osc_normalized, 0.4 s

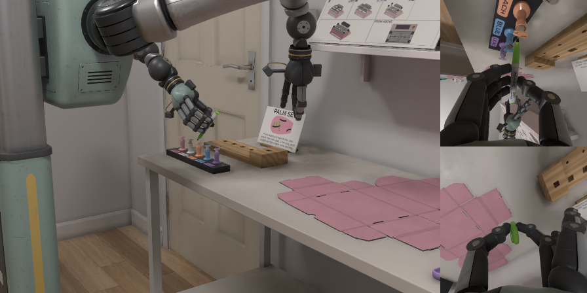R 574 -211 182, 6 9 -99, 49 86 10, 5, tips 0 -12 144, 23 89 140, 0 10 145, -23 78 145. L 456 56 127, 26 -72 -65, 94 33 0, 6, tips 0 13 144, 23 -11 146, 0 -11 146, -23 -11 146. Base. Camera -445 -1340 448, 55 81 -23, 83 -56 -1

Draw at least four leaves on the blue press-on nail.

[0.000, -0.003, -0.001, 0.000, 0.000, 0.000, 1.00, 0.000, 0.000, 0.000, 0.000, 0.000, 0.000, 0.000, 0.000, 0.000, 0.000, 0.000, 0.000, 0.006, -0.048, -0.002, 0.179, 0.047, -0.225, 1.00, 0.000, 0.000, 0.000, 0.000, 0.000, 0.000, 0.000, 0.000, 0.000, 0.000, 0.000, 0.000, 0.000, 0.000, 0.000]
